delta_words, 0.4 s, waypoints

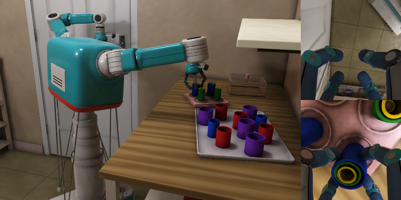R 237 409 1384, 20 98 -1, -97 20 12, 40, tips 0 -27 122, 26 0 123, 0 27 122, -26 0 122. L -318 313 1834, -1 100 0, 59 0 -81, 31, tips 0 23 123, 22 0 123, 0 -22 123, -22 0 123. Base. Camera 474, 0 33 94, 100 -1 0

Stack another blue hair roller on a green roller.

R up 34 near 10 tipaway 0 open 9t500496500i505500500m500505500r494500500 L right 0 open 1t500500500i501500500m500499500r499500500
